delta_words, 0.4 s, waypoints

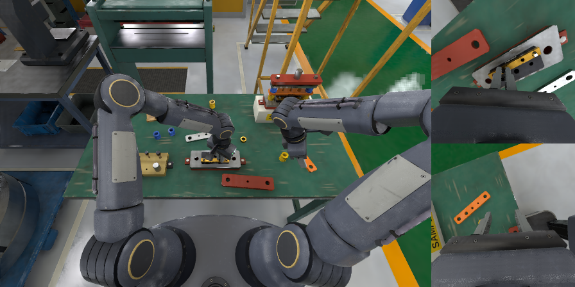R 309 560 317, 49 86 -13, -26 0 -97, 52. L 22 695 387, 0 100 0, -81 0 59, 8. Base. Head 0 56. Camera 764, 0 83 56, 100 0 0

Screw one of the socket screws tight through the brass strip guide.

R right 0 L right 0 cw 3 close 7 B500500500
